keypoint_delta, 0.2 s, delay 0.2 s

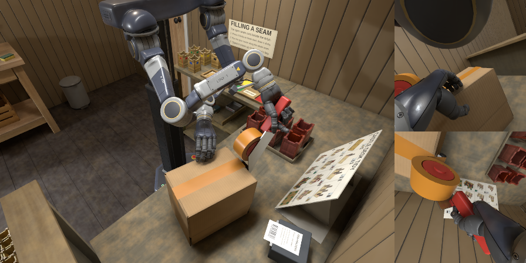R 270 465 522, 42 16 -89, 25 92 29, 0, tips 51 73 96, 25 57 125, 6 30 79, -8 26 77, -18 28 75. L -18 631 550, -15 80 -58, -14 56 81, 48, tips 14 -16 124, 21 -78 125, 4 -79 125, -12 -78 122, -27 -81 109. Base. Camera 862, -2 67 74, 100 3 0

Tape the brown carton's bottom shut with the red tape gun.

R529464510499501498500501499t497517482i499494498m500499496r499499496l501500495 L504497498498492494495516520t500499500i500500500m499513498r499502499l500500500 B500500500
